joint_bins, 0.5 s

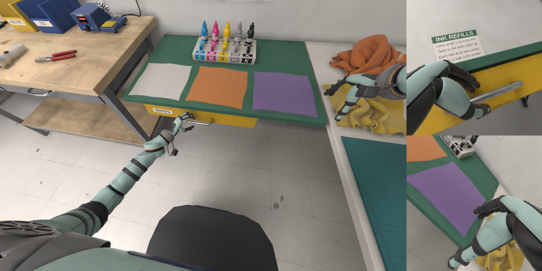R joints 122 95 -107 125 -126 65 -134, 519 -291 942, 0 0 -100, 100 0 0, 81, tips 13 -8 104, 18 86 105, 3 86 106. L joints 14 28 -17 95 -33 15 76, 547 148 728, 57 -66 -49, -65 2 -76, 31, tips 13 -17 104, 18 -61 105, 4 -61 106. Torso joints 151. Base. Head 10 46. Camera 198 14 1244, 48 12 -87, 17 -98 -4

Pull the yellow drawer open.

128 128 128 128 128 128 128 255 128 128 128 128 128 128 128 128 128 133 125 129 118 127 134 124 98 128 128 128 128 128 128 128 128 128 128 128 128 128 128 128
